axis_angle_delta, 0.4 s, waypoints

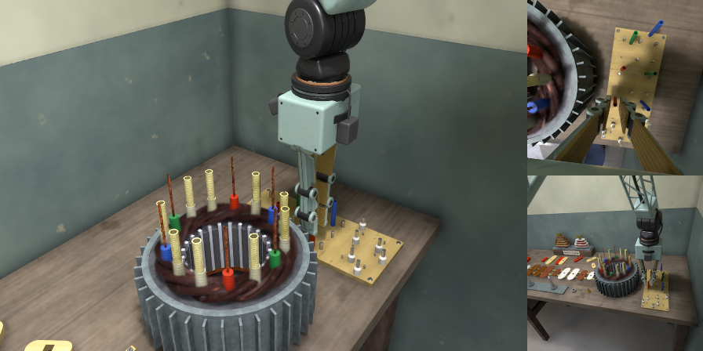R 799 -239 75, 0 0 -100, 0 -100 0, 21. Camera 467 335 565, 52 -67 -52, -79 -61 -1

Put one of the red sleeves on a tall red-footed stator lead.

position: 0.0 0.0 0.3; gripper: 0.9
